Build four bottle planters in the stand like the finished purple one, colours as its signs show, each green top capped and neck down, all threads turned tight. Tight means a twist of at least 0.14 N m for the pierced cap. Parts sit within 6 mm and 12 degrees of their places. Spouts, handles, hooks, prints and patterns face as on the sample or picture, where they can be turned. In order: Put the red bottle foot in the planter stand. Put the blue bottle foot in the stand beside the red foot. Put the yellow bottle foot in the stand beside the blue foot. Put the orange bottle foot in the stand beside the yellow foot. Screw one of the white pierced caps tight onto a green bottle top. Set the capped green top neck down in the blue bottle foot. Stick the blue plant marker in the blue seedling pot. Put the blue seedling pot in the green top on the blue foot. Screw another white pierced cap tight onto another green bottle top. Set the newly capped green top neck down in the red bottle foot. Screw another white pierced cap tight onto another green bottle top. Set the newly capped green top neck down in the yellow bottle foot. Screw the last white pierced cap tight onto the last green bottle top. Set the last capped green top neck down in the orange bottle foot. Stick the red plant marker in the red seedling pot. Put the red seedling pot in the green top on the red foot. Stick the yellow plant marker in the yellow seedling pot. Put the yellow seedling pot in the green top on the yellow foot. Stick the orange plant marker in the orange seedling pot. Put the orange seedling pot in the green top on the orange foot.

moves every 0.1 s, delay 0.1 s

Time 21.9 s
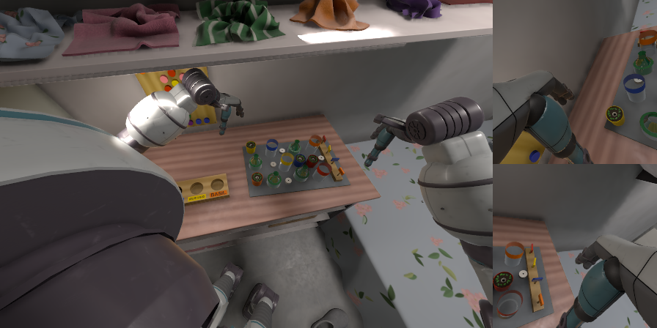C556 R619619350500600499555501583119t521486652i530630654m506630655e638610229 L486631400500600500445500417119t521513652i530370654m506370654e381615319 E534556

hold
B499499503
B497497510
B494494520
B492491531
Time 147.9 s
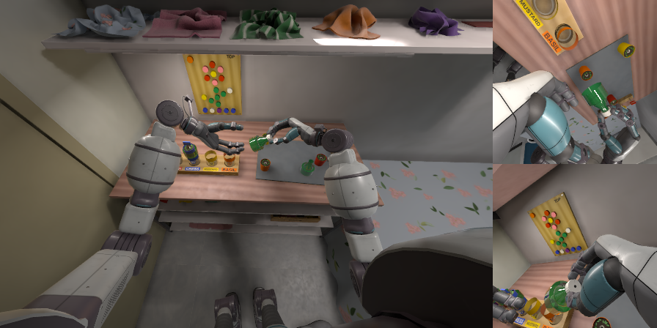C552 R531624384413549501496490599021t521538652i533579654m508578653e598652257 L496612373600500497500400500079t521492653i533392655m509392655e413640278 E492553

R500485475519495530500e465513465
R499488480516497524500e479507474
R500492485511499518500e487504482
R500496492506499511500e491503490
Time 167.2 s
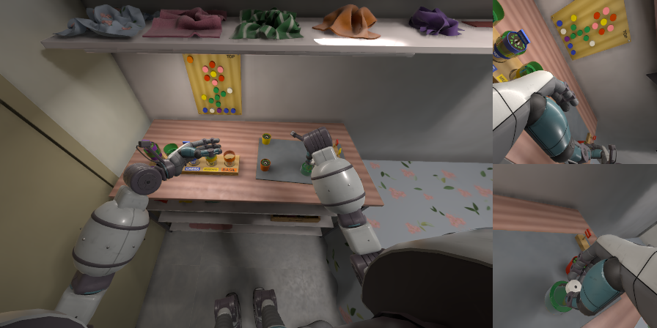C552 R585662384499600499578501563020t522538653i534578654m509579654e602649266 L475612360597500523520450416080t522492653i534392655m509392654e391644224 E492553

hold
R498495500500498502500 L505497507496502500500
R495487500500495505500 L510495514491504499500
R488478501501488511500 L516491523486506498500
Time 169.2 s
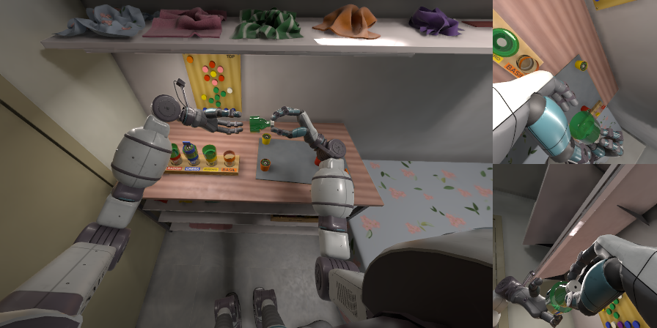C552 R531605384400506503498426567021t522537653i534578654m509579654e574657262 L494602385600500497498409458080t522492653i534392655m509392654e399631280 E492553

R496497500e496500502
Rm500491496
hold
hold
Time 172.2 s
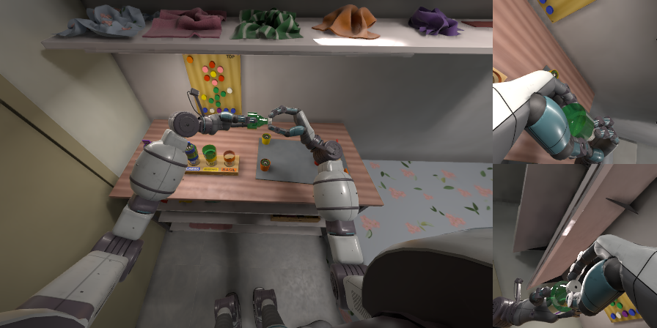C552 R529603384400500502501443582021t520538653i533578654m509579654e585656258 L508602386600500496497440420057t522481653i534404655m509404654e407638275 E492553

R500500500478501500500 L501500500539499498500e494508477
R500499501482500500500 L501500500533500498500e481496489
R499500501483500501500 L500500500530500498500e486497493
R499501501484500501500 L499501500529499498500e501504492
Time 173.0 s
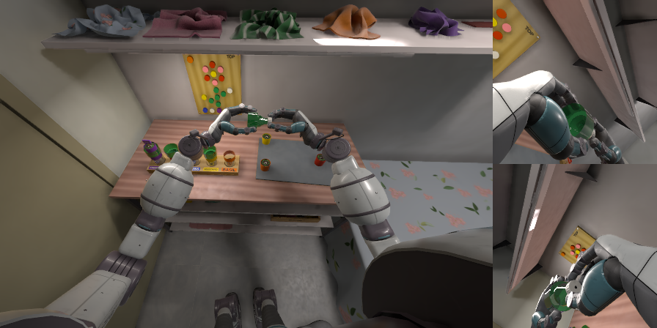C552 R529603384400500502502492600021t521537653i533578654m508579654e615644255 L508602386600501498498529404057t522481653i534404655m509404654e411646263 E492553

R500499501482500500500 L501499501532501499500
R499499500481500500500 L500500500534501499500
R500500500479500500500 L500501500538501499500
R500500500476500500500 L501501500542500498500
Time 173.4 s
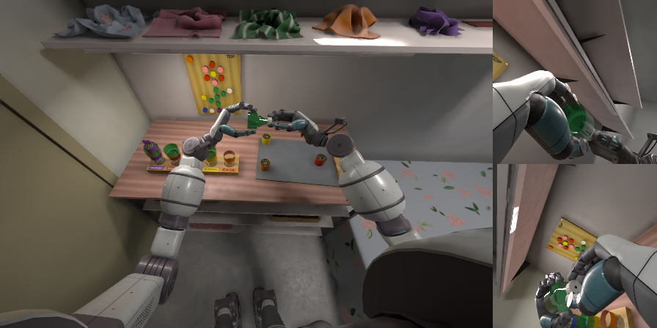C552 R529603384400500502502517599021t521538653i533578654m508579654e627636258 L508602386600500498498568427057t522481653i534404655m509404654e434652262 E492553

R500500501474500500500 L501500500546501498500e536486536
R500500501472500500500 L501500501549501499500e511479545
R499500501471500500500 L500500501551501499500e495473551
R498501501471500500500 L500501501552501499500e486469553
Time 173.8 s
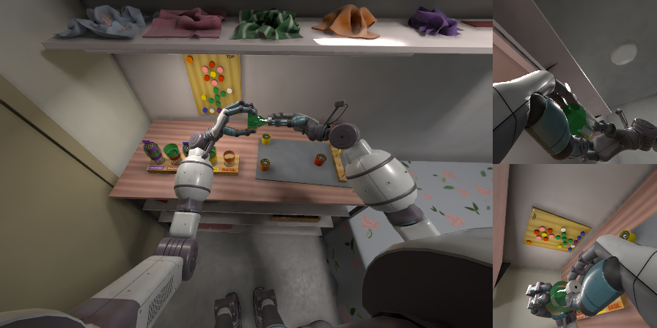C552 R528603385400500502502552586021t521538653i533578654m508579654e634629264 L508602386600499499500599484057t522481653i534404655m509404654e448648275 E492553

R499499501471500500500 L500499501553501500500e485465553
R500499500470500500500 L501499501553501500500e472459552
R500500500470500500500 L501500500553501500500e458455549
R498500500471499500500 L499500501553501501500e453452544
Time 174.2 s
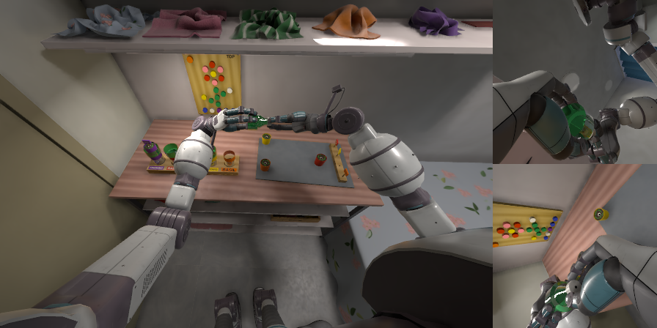C552 R529603385400500503502582557021t521538653i533578654m508579654e638622274 L508602386600498499503584555057t522481653i534404655m509404654e442636295 E492553

R497500500472499500500 L498500501550501501500e461457535
R498500500475499500500 L499499501545501501500e470465526
R500500500479500500500 L500500500538500501500e475473517
R500500500483500500500 L500500500531500502500
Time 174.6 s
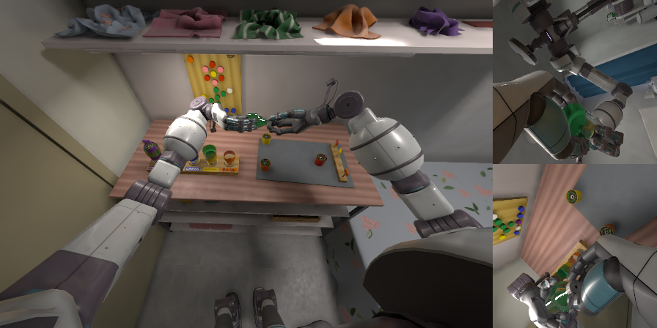C552 R528603385400500503501597523020t517538653i533577654m508580654e639616284 L508602386600497497503532595057t524481653i534404655m509405654e428620309 E492553

R499499499488499500500t508520494m500488496 L500499500522500502500t497480497
L499501500512500502500
Rt511520494
R499499500499500500500 L500501501501499501500t495480497m500509498
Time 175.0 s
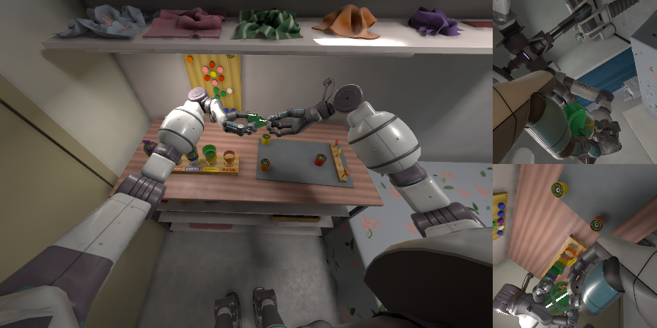C552 R528604385400501502501600510020t515538652i534576654m509582655e638614288 L508602386600499496504507600056t525481653i534403655m509405654e423615311 E492553

Rt513519495 L500500501
Lt494480497
Rt508511498i499496499m499492498
R500500500t500501500i500499500m500499500
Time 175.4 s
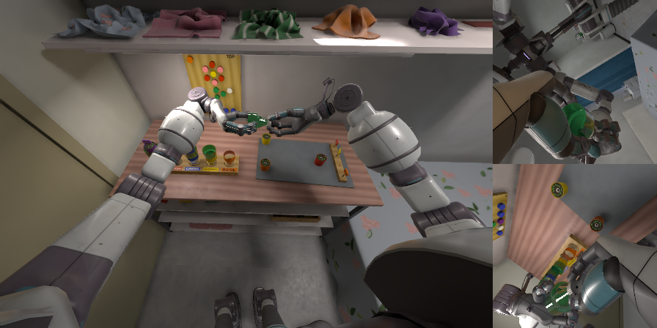C552 R528603385400501502501600509020t515538652i534576654m509582655e638614289 L508602386600498497503507600056t525480654i533403655m508405654e423615312 E492553

R501500500t499500500i500501500m500501500 Lt493481497i500510499
Rt500500499
R504500499t501500500i500502500m500500499 L497501501500499502500
R510501499t501499500m500501500 L492502501499498505500t500481497
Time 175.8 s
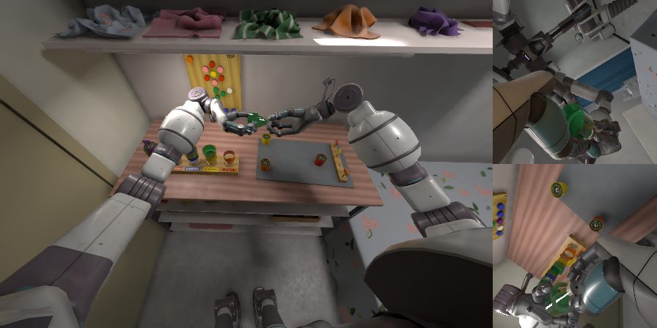C552 R529603385400501502501600509024t514536652i534578654m509583655e638614289 L508602386600499497503507600056t519480653i534404655m509403655e423615312 E492553

R517506501502502495500t500496500i499504500m500505500 L488505501496496510500
R524514504505506487500t503494500i500507500m500505500 L488508501492494517500e476494496
R529525506508510478500t505494500i500507500 L489512501488490523500e470492495
R532536508511514471500t505497501m499500500 L490515501485486529500t503481497e466490493
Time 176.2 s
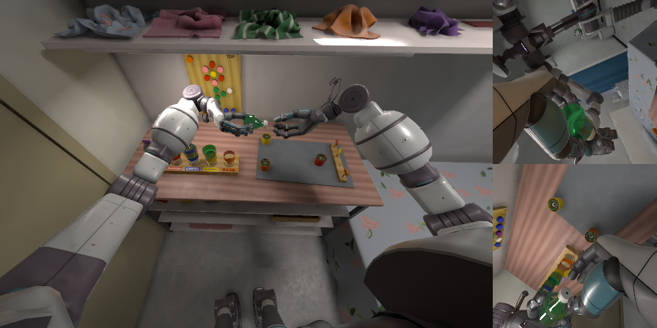C552 R536608386401512508513598513033t516532652i534583654m509587655e642610286 L504605386599516502495515599056t518480653i535404655m509403655e418614310 E492553

R534543509513517466500t504499501m500499500 L491518500484481532500e464491490
R533545509514519465500m500499500 L492519500486478531500e464490489
R531545510515520466500i500501501e503496499 L492519500488475529500
R530545510516520467500t501500500e495506501 L493519501491473527500
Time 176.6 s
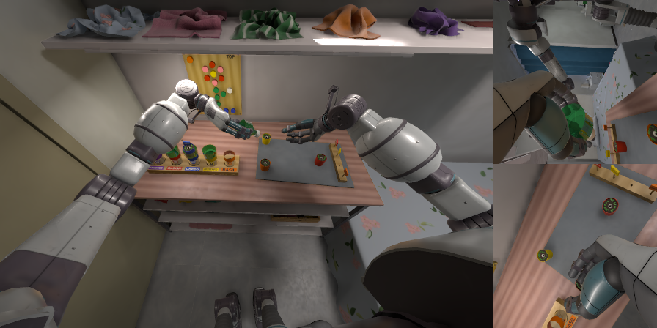C552 R551627391421550534559578521037t521530653i534586654m509587655e650603282 L500615388579558520460525588057t519481653i535404655m509403655e403610307 E492553

R530545510517520468500e487517502 L493519501492471525500t503480497
R533543512514519470500e483522504 L492519502489468520500
R539539515509517474500e485514509 L490517503485464515500
R547528520499513480500e492501515 L488514505480461509500
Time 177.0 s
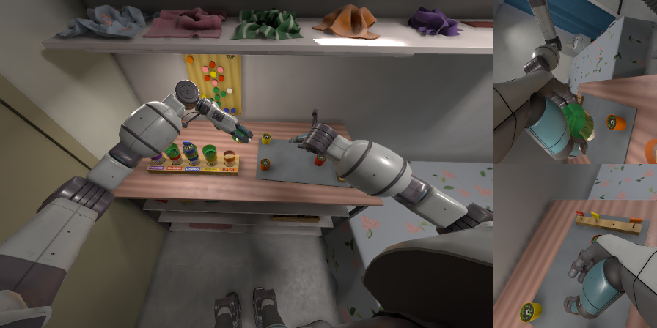C552 R566645397459566562590542514037t521530653i534587655m509587655e647607283 L495624389544583535421517559057t520481653i535404655m509404654e391606302 E492553

R555517524489509485500e497491518 L486511507476460503500
R559509527480506490500e498486522 L485512507475458501500
R560504528477505493500e496484526 L485510508477457502500e491504489
R558502527477505494500e492485529 L486509508479457504500e506519488
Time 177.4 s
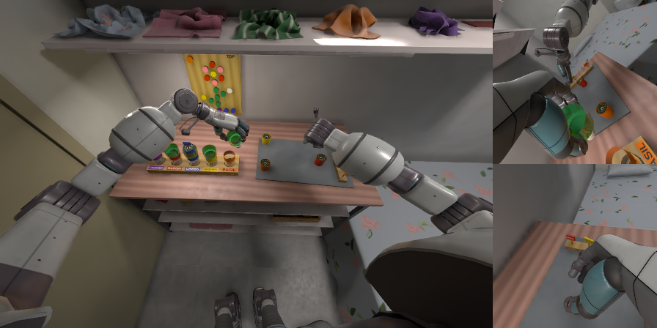C552 R590652406480582553597525498037t521530653i534587655m509587655e645604289 L489629391520595523402521499057t521481653i535404655m509404654e384604297 E492553

R557504525477506494500e488488531 L486512507481458505500e516528490
R558502527477506493500e483488536 L487511507485461507500e514519495
R557503527477505493500 L489512507488465508500t503480497
R551503525479505493500 L492516505493476506500
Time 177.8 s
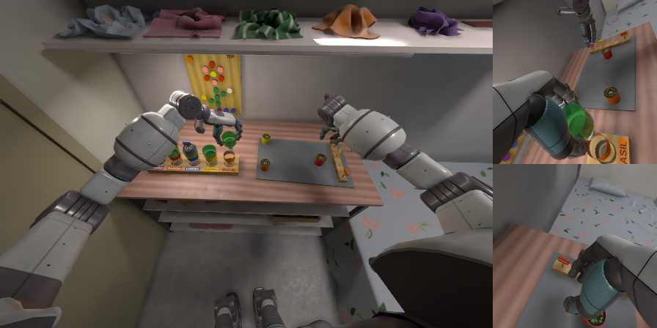C552 R614654416490596524598514484037t521530653i534587655m509587655e641599302 L482633393505600505418506443057t521481653i535404655m509404654e387611294 E492553

R545503522483504493500 L495519503496486504500
R534503517487503494500 L497514500
R524501512491502495500 L499504500500498501500
R513500506496501496500
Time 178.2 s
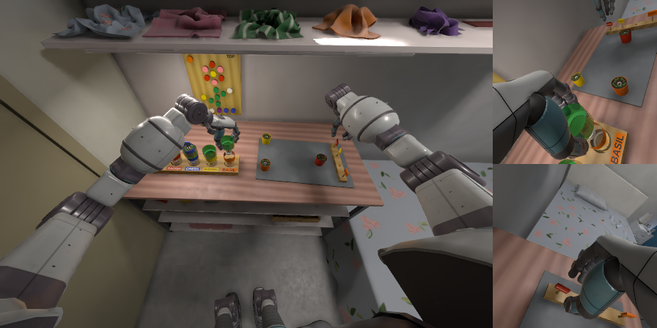C552 R631656423497600501597503477037t521530653i534587655m509587655e631594315 L480639393500600499430499429057t522481653i535404655m509404654e389613294 E492553

L501500499
hold
hold
hold
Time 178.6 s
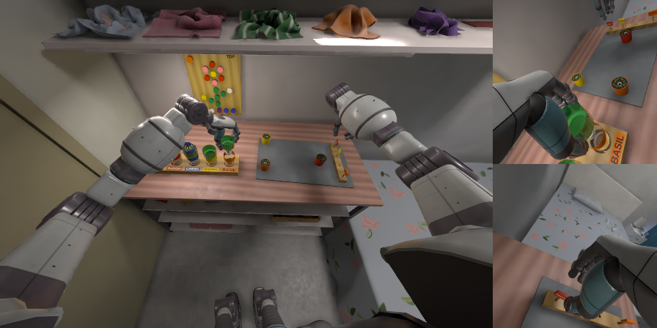C552 R634656424500600499597500477037t521530653i534587655m509587655e629593319 L481639394499600500430499429057t522481653i535404655m509404654e389613294 E492553

hold
R499501501
hold
R500501501
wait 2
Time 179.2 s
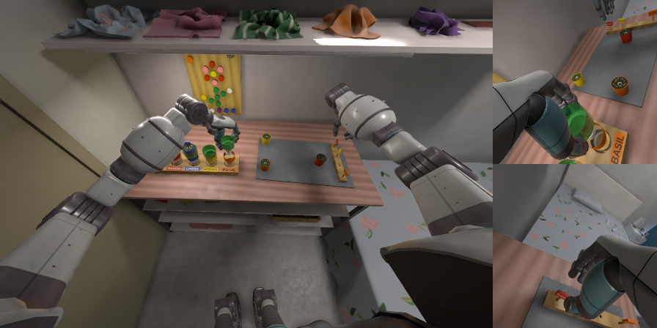C552 R634656424500600499597500477037t521530653i534587655m509587655e628594319 L481639394499600500430499429057t522481653i535404655m509404654e390613294 E492553

hold
R500506500t500504500i500495500m500496500 L500505500501500499500t502485498i498507499m500508498
R500513500t500506500i500493500m500494500 L499511500t502488498i498506499m500506498
R501519499500499500500i500493500 L499518500502500498500t501491499i499504499m500505499
R501520500t500505500i500495500m500495500e498503499 L500519501502500497500t500492499m500504499
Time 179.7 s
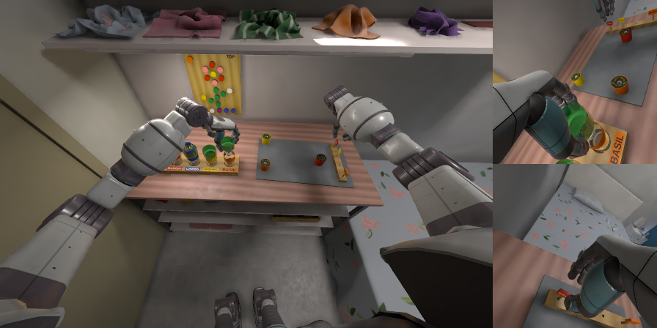C552 R633660424500600499597500477028t521534653i534582655m509583655e628595319 L480642394500600501430501429057t523482653i534404655m509404654e389614293 E492553

R501520500500499500500t500502499i500497499m500498499 L500523500502500498500t500493500i500503500m500503500
R500519500t500503499i500497499m500498499 L500523500t500494500m500503500
R500516499t500499500i500500499 L500522499t500494500i499503500m500502500
R500513499t500502500i500499500m500498500 L500517500t500495499
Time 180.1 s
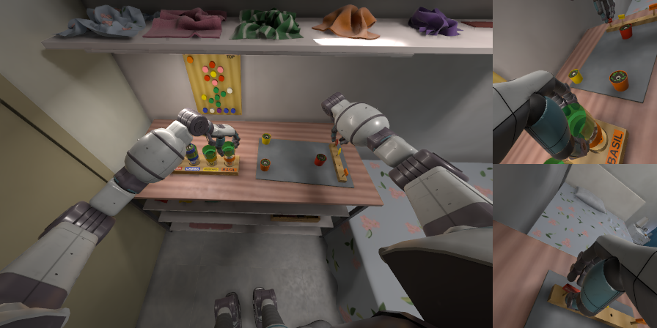C552 R634668424500600499598500478020t522537653i534577654m509579654e626596319 L481651394503600503430504429059t523483654i534403655m509403655e390618289 E492553

Rt500502500 L500512500i499502499
R500502500 L500510499
Rt500500501i500501500m500500501 L500506499t499495500i500502500
Rt500499500
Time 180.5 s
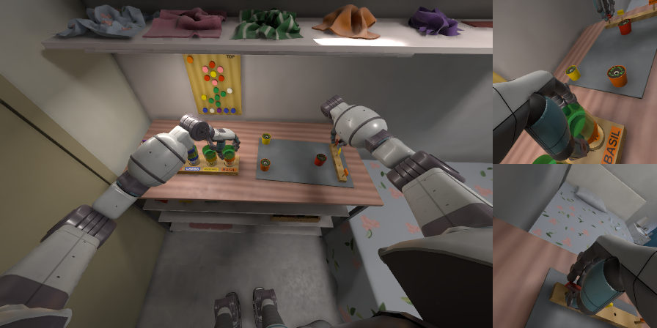C552 R634670424500600499598500478018t522539653i534577654m509578654e625598319 L480656394503600503430504429060t523483653i534402654m509403655e390620287 E492553

hold
hold
Rt500504500i500497500m500496499 Lt500497500i500501500m500501500
Ri500496500m500494499 Lt501500500i500500499m500501500
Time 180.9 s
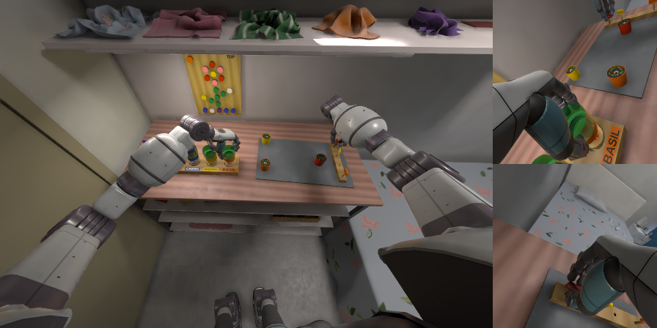C552 R634670424500600499598500478020t522538653i534578654m509578655e625598319 L480656394503600503430504429060t522484653i534403655m509403655e390620287 E492553

Ri500496500 Lt500501500i500499500m500499500
Rt500504500i500495500m500495500 Li500499500
Rt500504500i500496500m500496500 Lt500501500i500499500m500498500
Ri500495500m500496500 Lt500501500i500498500
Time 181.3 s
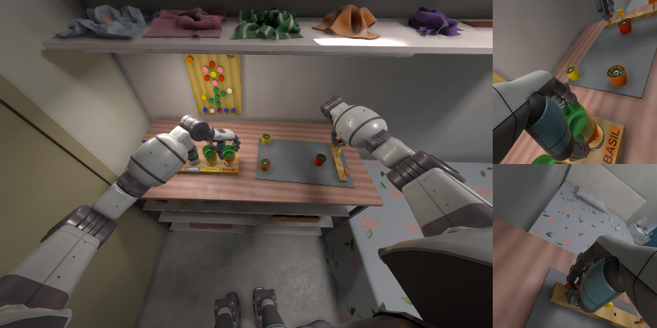C552 R634670424500600499598500478009t522543653i534572655m509571654e625598319 L481656394503600503430504429063t522485653i534401655m509402655e390620287 E492553

Rt500504500i500495500m500495500 Lt500505500i500495500m500494500
Rt499499500i500495500 Lt500508500i499492500m500491500
Rt500503499i499499499m500499499 Lt499506500
Rt501512496i498496498m499497498
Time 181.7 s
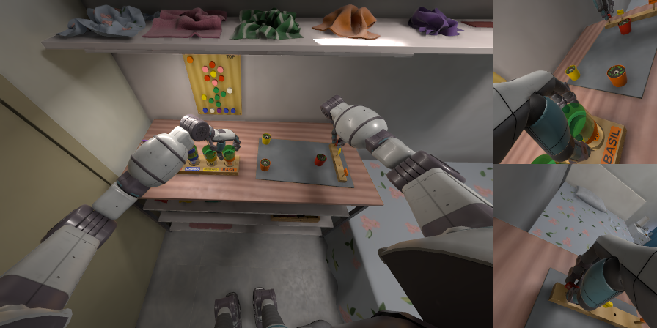C552 R634670424500600499598500478004t522543654i534568655m509567655e625598319 L481656394503600503430504429075t522491653i534395655m509395655e390620287 E492553

Rt502522493i498494497m499493496
Rt502522492i498491497m499491496
R500496500i498490496m499490495
R500489500i498489496 L500499500
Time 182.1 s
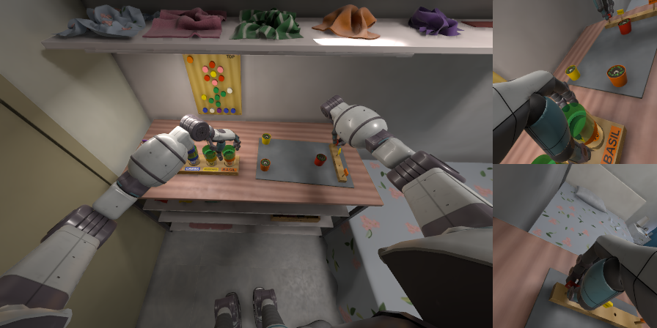C552 R634670424500600499598500478001t522547653i533569654m509568654e625598319 L480656394503600503430504429079t521492653i533393654m509392655e390620287 E492553

R498479499500499500500 L500498500
R493470494500497500500 L500498500
R483468485500491499500 L500496500
R470472472500484498500e532492475 L500490499
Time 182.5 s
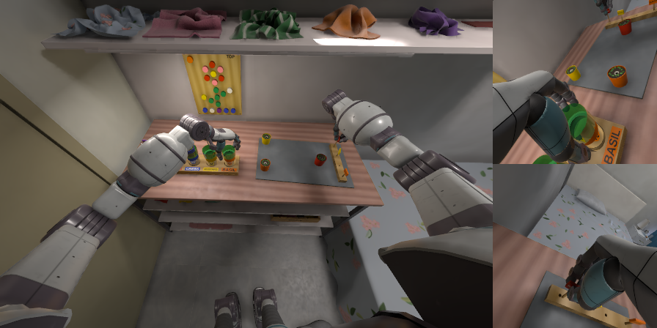C552 R632661423500600500598499481000t522547653i533568654m509568654e628596317 L480656394503600503430504429079t521492653i533393654m509392655e390620287 E492553

R460479462499478498500 L499479498
R456484458499476498500 L497468496500498500500
R457487460499477499500 L488463488503492500500
R461492464499479499500 L474467473508482501500
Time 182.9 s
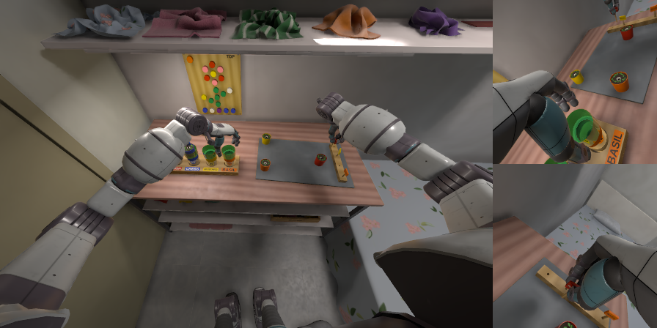C552 R616652408504600501599495511000t522547653i533568654m509568654e641593306 L480646393503600504431505427079t521492653i533393654m509392655e389618288 E492553

R470499472499484499500 L462481459512474500500
R481508482499490500500e507498492 L457491453514470499500
R491511491499495500500 L457499452515470497500e472515427
R498508498 L460502456515471496500e479514427
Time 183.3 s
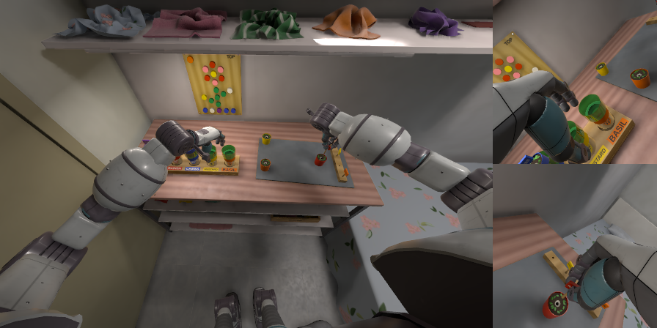C552 R606652398506600501595494531000t522547653i533568654m509568654e647591300 L465638378500598521461519410080t521492653i533393654m509392655e378621270 E492553

L462502458514472495500
R500501500499500501500 L463503459513474494500
L463503460513475494500
L464503461513476494500
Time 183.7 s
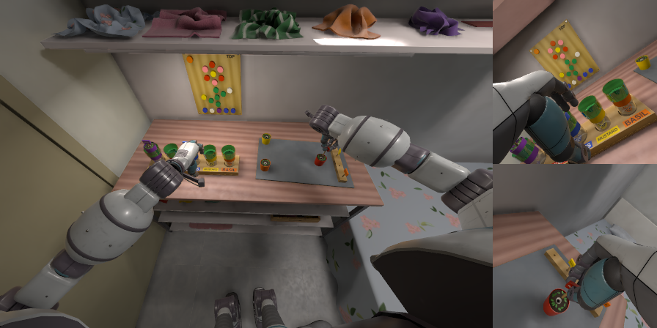C552 R605654398505600500595495532000t522547653i533568654m509568654e647591299 L449638361497592539499539408080t521492653i533393654m509392655e372628239 E492553

L465503462513477493500e512512430
R501501501 L469503466512480493500e513509437
L475503474510484494500e514506450
L484504483506489496500e512505467
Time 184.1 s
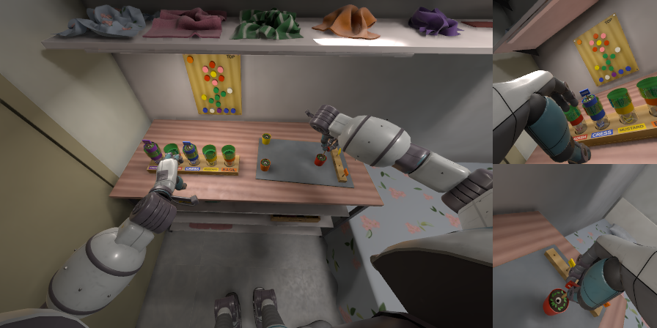C552 R606654398505600500595495532000t522547653i533568654m509568654e647591299 L436638347494585553530552420080t521492653i533393654m509392655e375632212 E492553

L492502492503494499500e507503485
hold
hold
hold
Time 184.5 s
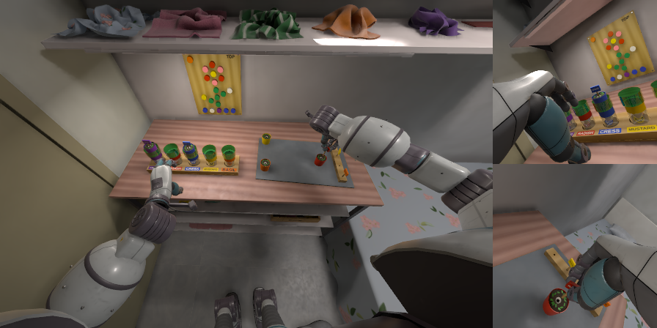C552 R606654398505600500595495532000t522547653i533568654m509568654e647591299 L433639344492583556537554425080t521492653i533393654m509392655e378633203 E492553

L500500500500500500500
hold
R500500499
hold
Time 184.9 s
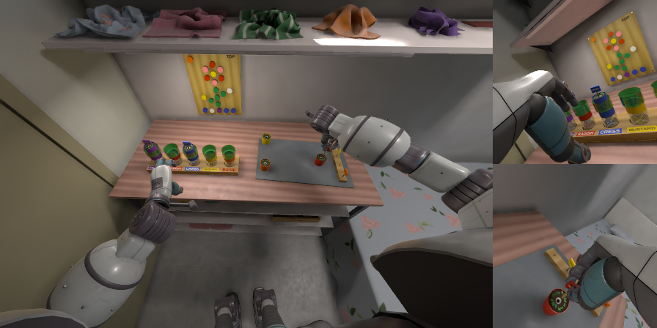C552 R606654398505600500595495532000t522547653i533568654m509568654e647591299 L433639344492583556537555425080t521492653i533393654m509392655e378633203 E492553

hold
hold
R500505500
R500511500
R500518500
